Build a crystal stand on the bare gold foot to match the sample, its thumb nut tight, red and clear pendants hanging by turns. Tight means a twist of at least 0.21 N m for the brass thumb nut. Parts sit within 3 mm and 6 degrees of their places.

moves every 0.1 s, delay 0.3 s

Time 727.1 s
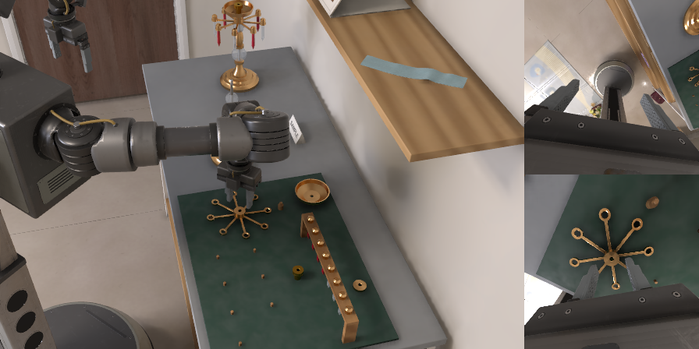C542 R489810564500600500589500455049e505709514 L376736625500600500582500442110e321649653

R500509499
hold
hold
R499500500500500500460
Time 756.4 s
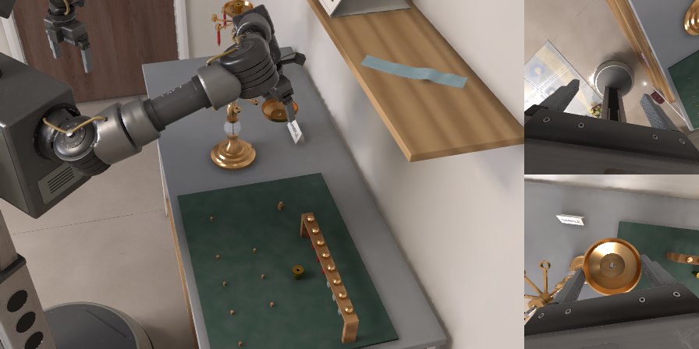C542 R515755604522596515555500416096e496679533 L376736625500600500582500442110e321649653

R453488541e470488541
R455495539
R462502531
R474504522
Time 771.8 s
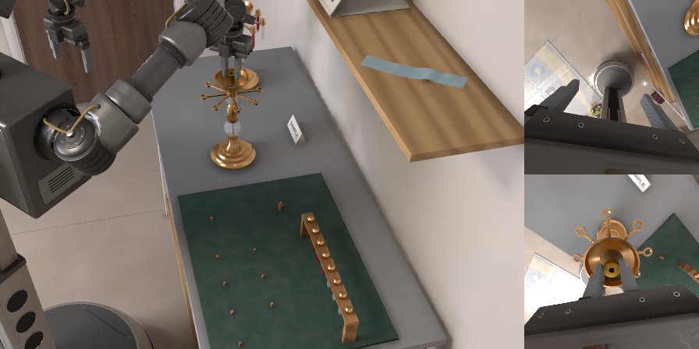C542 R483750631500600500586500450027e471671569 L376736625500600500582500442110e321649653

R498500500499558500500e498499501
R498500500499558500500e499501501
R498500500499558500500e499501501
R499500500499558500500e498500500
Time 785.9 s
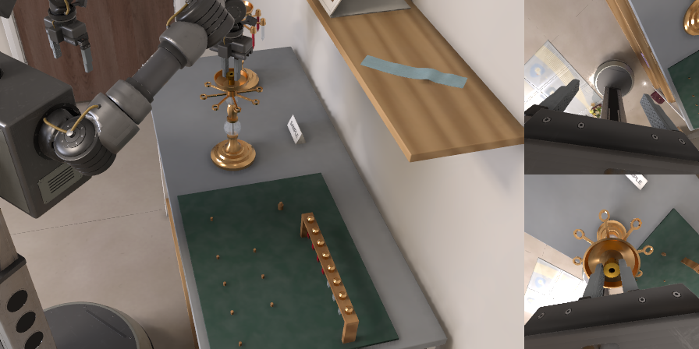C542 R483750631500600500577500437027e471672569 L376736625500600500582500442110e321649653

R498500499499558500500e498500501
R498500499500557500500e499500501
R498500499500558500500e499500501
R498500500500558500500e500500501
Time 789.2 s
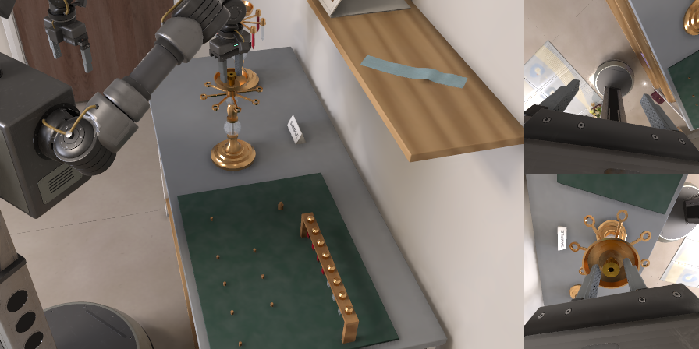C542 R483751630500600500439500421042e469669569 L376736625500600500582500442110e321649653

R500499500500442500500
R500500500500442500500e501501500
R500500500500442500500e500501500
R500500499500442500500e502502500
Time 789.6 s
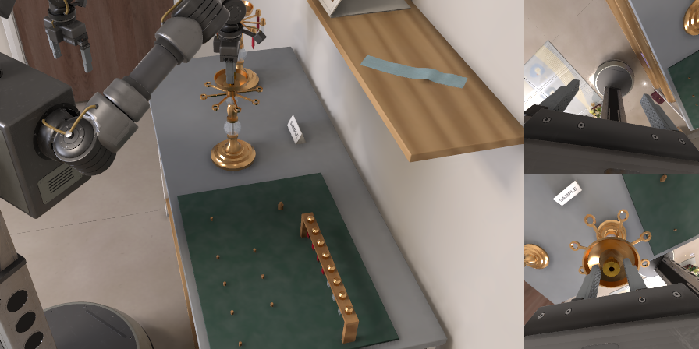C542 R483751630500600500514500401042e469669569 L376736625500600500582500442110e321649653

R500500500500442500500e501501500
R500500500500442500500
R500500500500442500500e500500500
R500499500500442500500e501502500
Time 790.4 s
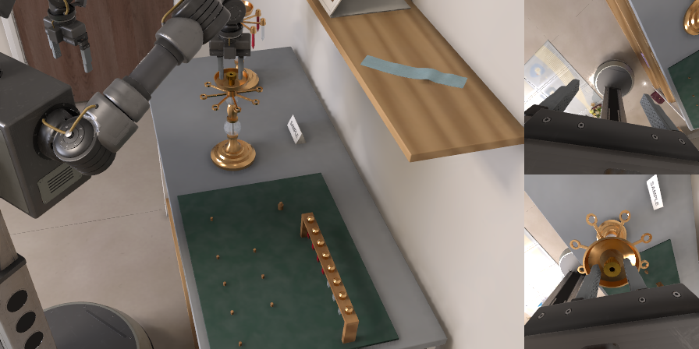C542 R483751631500600500600500509042e469669569 L376736625500600500582500442110e321649653

R499500500500442500500e500500499
R500499500500442500500e500499499
R500500499500446500460
R500500500500465500460
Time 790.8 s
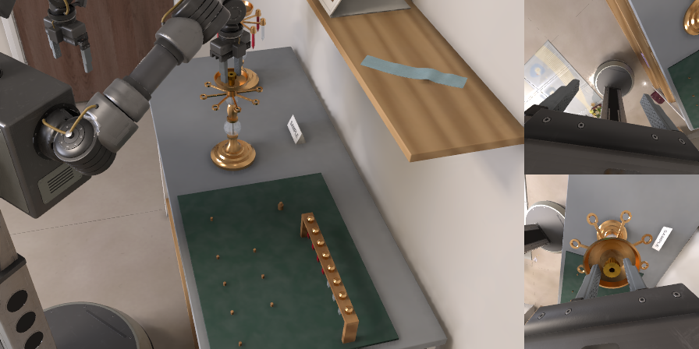C542 R482751631500600500563500578042e469669569 L376736625500600500582500442110e321649653

R500500499500485500460
R500499500500497500467
R500499500500500500500
hold
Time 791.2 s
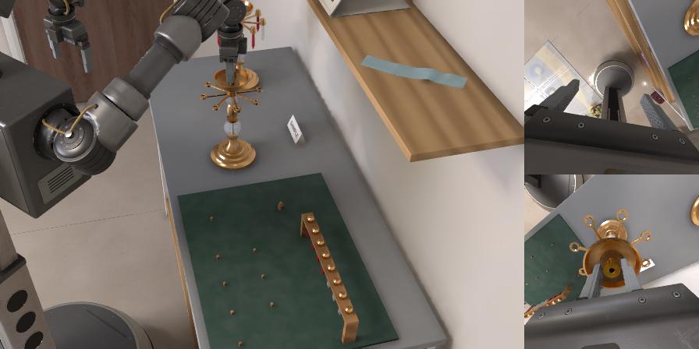C542 R483751631500600500507500600028e468667569 L376736625500600500582500442110e321649653

R500499500500504500500
R500499500500523500500
R500499500500543500500
R500499499500555500500
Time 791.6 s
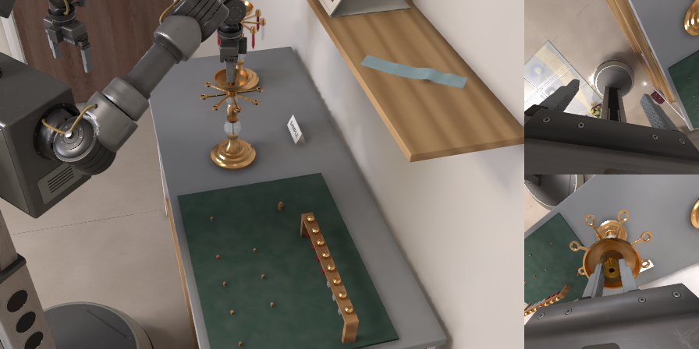C542 R483751631500600500506500600027e468667569 L376736625500600500582500442110e321649653

R500499499500558500500
R500499499500559500500e504507501
R500499499500558500500e501502500
R499499499500559500500e499500500
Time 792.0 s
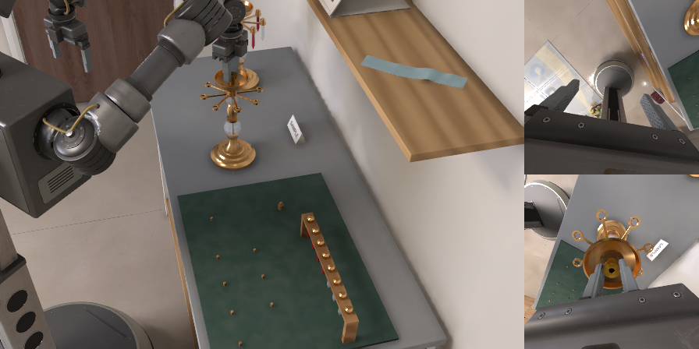C542 R483751631500600500560500580027e470670569 L376736625500600500582500442110e321649653

R499499499500559500500e500500500
R499499499500558500500e500500500
R499499499500557500500e500500500
R499499499500558500500e500500500
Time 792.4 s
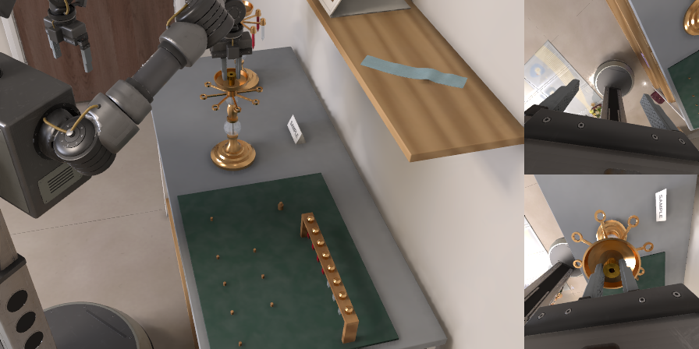C542 R483751631500600500600500500027e471672569 L376736625500600500582500442110e321649653

R499499499500558500500e500499500
R499499499500558500500e500499500
R498499499500558500500e500500501
R498499499500558500500e500499500
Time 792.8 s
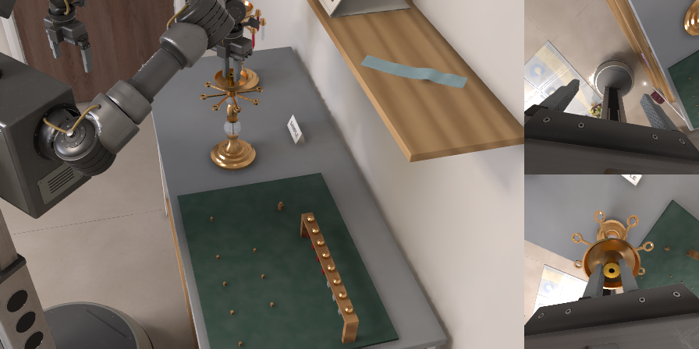C542 R483751631500600500576500435027e471672569 L376736625500600500582500442110e321649653

R498499499500558500500e500500501
R498499499499558500500e499501501
R498499499499558500500e498499501
R498499500500559500500e498497501
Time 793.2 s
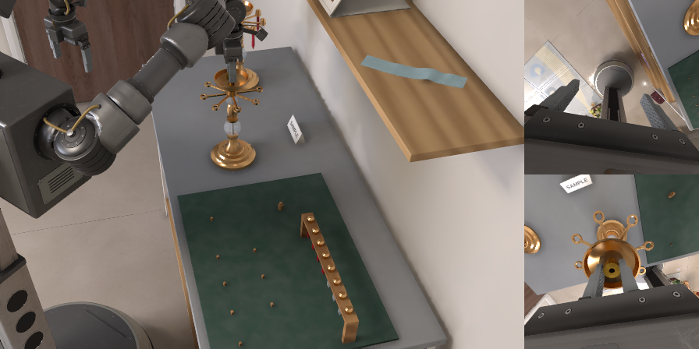C542 R483751631500600500506500400027e471672569 L376736625500600500582500442110e321649653

R498499500500558500500
R498499500500558500500e499501501
R499499500500558500500e498498501
R499499500500558500500e498499501
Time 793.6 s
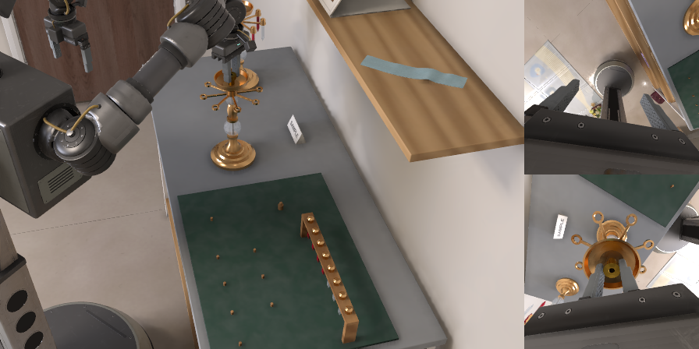C542 R483751630500600500432500427027e471672569 L376736625500600500582500442110e321649653

R499499500500558500500e499499501
R499499500500558500500e499499501
R499499500500554500500e500500501
R499499500500536500500
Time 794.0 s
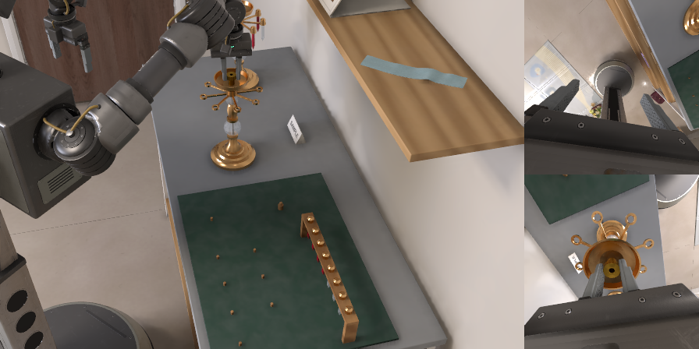C542 R483751630500600500400500498027e471672569 L376736625500600500582500442110e321649653

R499499500500516500500
hold
hold
hold
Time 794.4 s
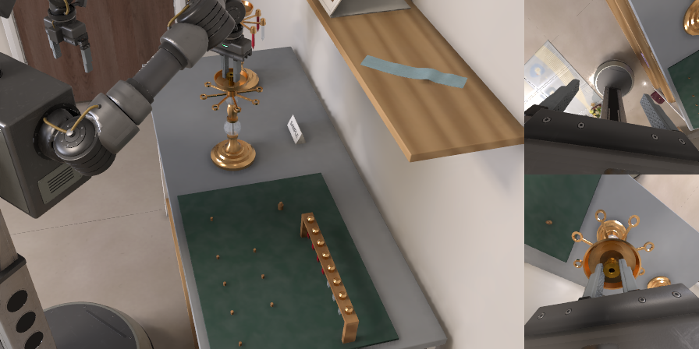C542 R483751630500600500417500556027e472673569 L376736625500600500582500442110e321649653

hold
R500499500500500500515
hold
hold
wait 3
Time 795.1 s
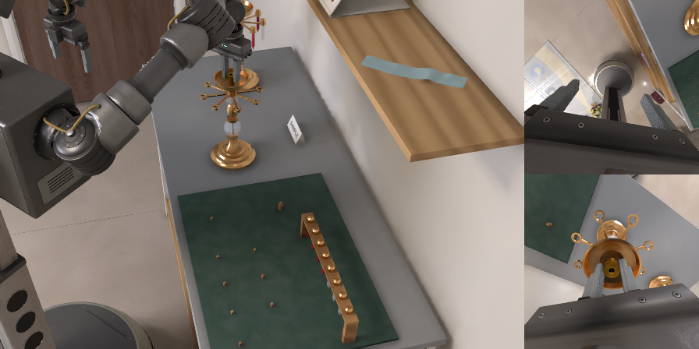C542 R483751630500600500418500557035e472673569 L376736625500600500582500442110e321649653

hold
R499500500
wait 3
R500500500500476500500
R500500500500452500500e494489499
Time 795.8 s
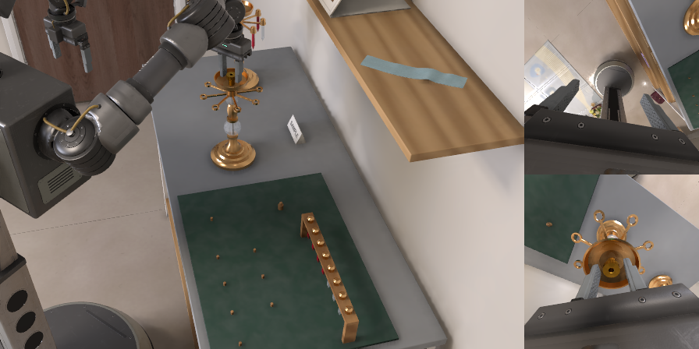C542 R482751631500600500418500557042e472673570 L376736625500600500582500442110e321649653

R499499500500440500500
R499499499500438500500e495492499
R500499499500439500500e499498499
R501500500500438500500e500501500
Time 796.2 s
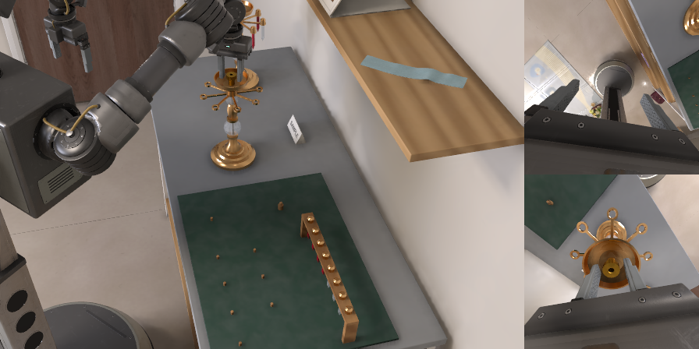C542 R483751631500600500402500519042e471671569 L376736625500600500582500442110e321649653

R501500500500438501500
R500501500500438500500e500500500
R499499500500438500500e501501500
R499500500500438500500e502502500
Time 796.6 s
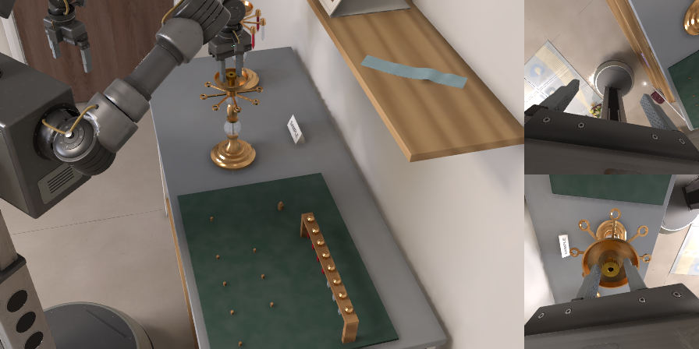C542 R482751631500600500421500439042e469669569 L376736625500600500582500442110e321649653

R500500500500438500500e500500500
R500500500500439500500e499499500
R500499500500438500500e500500500
R500499500500438500500e501501500
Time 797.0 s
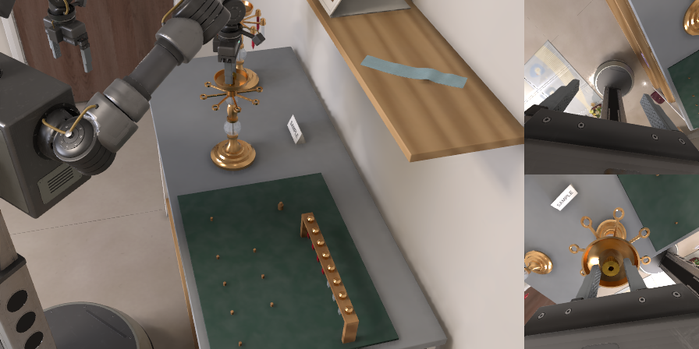C542 R482751630500600500495500400042e469669569 L376736625500600500582500442110e321649653

R500500500500438500500
R500500500500439500500e500500499
R500500500500439500500e501501499
R500500499500439501500e502502499
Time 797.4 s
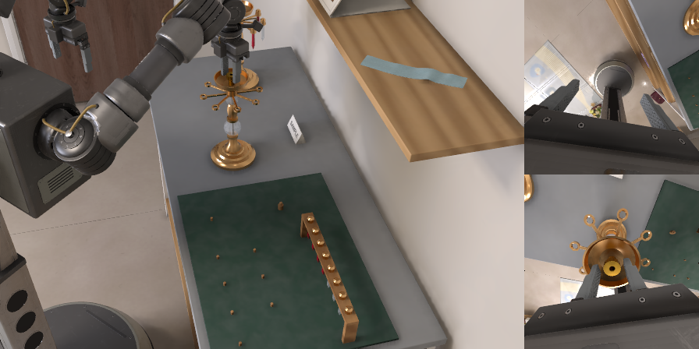C542 R482751631500600500572500431042e469669569 L376736625500600500582500442110e321649653

R500500500500438501500e501501500
R500500500500438500500e500500500
R500500500500438500500e500500500
R500500500500438500500e500501500
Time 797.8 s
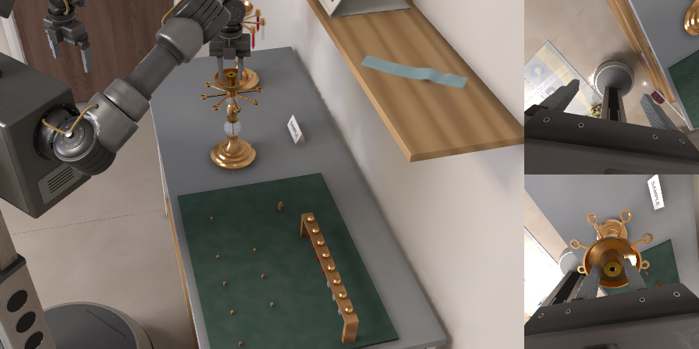C542 R482751630500600500600500509042e469669569 L376736625500600500582500442110e321649653

R500499500500438500500e500500500
R500500500500443500460
R500499500500462500460
R499500500500484500462
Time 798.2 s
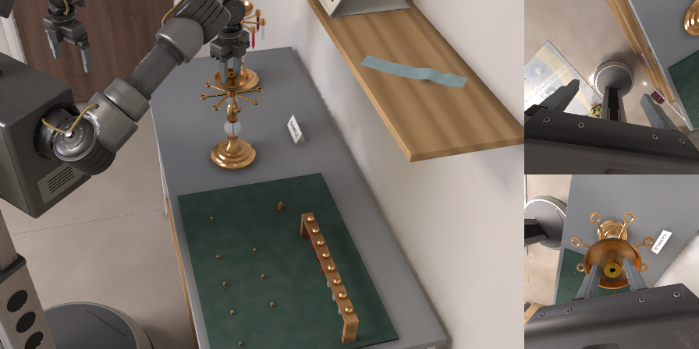C542 R482751631500600500558500582042e469669569 L376736625500600500582500442110e321649653

hold
R500500499500504500500
R500500499500524500500
R499500499500545500500
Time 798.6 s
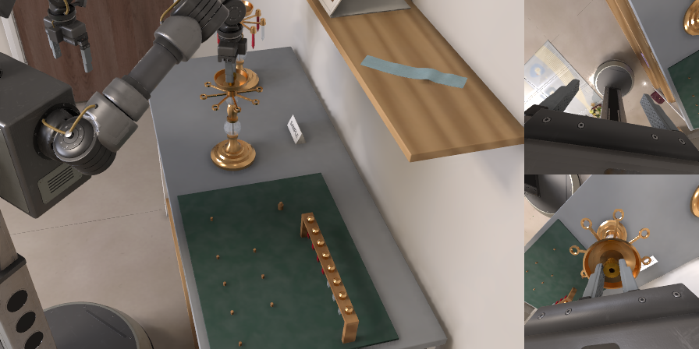C542 R482751631500600500517500599027e468668569 L376736625500600500582500442110e321649653

R499500499500558500500
R499500499500561500500
R499500499500562500500e503506500
R499500499500562500500e502503499
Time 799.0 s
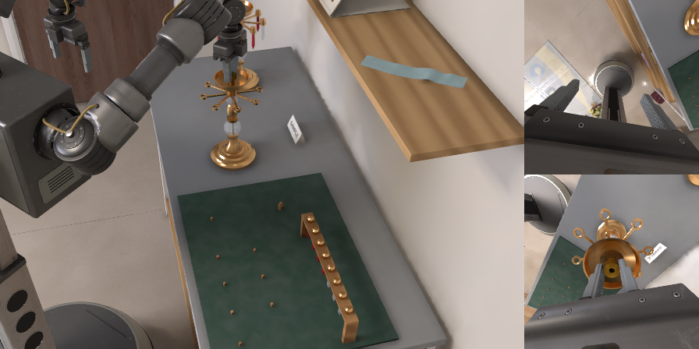C542 R482751631500600500554500584027e470669569 L376736625500600500582500442110e321649653

R499500499500561500500e500499499
R499500499500561500500e500499499
R499500499500561500500e501500499
R498500498500560500500e501500499
